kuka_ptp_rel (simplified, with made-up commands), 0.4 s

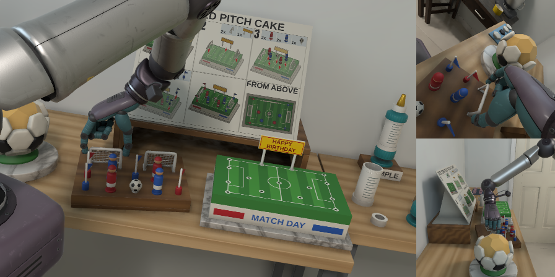R joints 25 66 42 75 -5 66 -114, 549 86 75, 0 0 -100, -48 88 0, 49, tips 15 3 124, 15 90 125, 7 44 74, -10 41 66, -21 40 59. Torso joints 716. Camera -269 -376 540, 88 25 -40, 34 -93 15

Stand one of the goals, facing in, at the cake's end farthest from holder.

GRIP(31.5)
SET_thumb({thumb_x -0.2, thumb_y 4.3, thumb_z -0.1})
SET_index({index_x 0.0, index_y -5.4, index_z 0.0})
